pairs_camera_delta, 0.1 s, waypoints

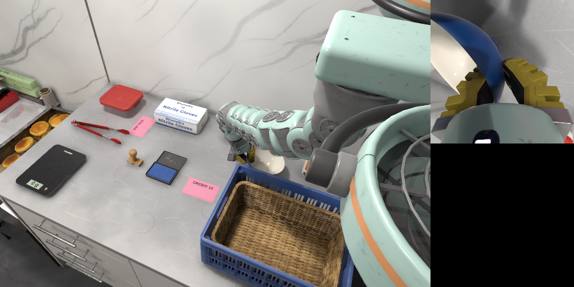R 123 58 1147, 39 68 62, -90 16 39, 3. Camera 949, 1 -69 -73

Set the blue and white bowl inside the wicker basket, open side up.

position x=+0 y=-32 z=-35 rotation rx=+0.0 ry=+0.6 rz=+0.2 grip=-3
